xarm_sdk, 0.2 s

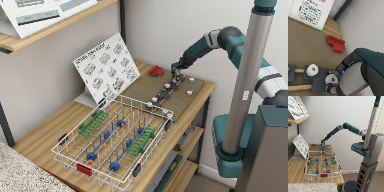R 701 326 70, 0 0 -100, 90 43 0, 10, tips 16 29 124, 16 65 125, 7 44 63. Base. Camera -762 406 998, 81 6 -58, 7 -100 0
arm.set_servo_cartesian([701.2, 326.0, 70.0, -179.8, -0.1, 115.6])
arm.set_gripper_position(90)
arm.move_thumb(15.6, 29.3, 124.2)
arm.move_index(15.6, 64.7, 125.2)
arm.move_middle(6.8, 44.3, 62.9)
base.move(0.0, 0.0, 0.0)

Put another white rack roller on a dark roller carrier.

arm.set_servo_cartesian([728.2, 343.2, 63.8, -179.9, -0.1, 115.9])
arm.set_gripper_position(0)
arm.move_thumb(16.4, 42.3, 120.1)
arm.move_index(17.0, 52.5, 121.9)
arm.move_middle(6.8, 44.5, 62.4)
base.move(0.1, 0.0, 0.0)
